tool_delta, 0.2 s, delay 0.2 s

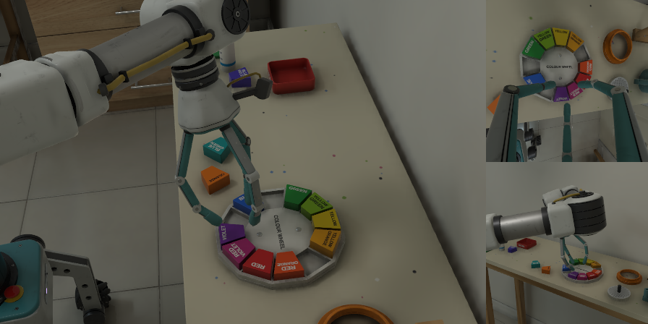R -42 662 655, 21 94 -26, -39 -16 -91, 54, tips 0 -34 199, 28 16 199, -30 17 200. Camera 1513, -4 65 76, 100 6 0

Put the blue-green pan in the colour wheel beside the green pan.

R427371464504503484501t500500500i500500500m500500500
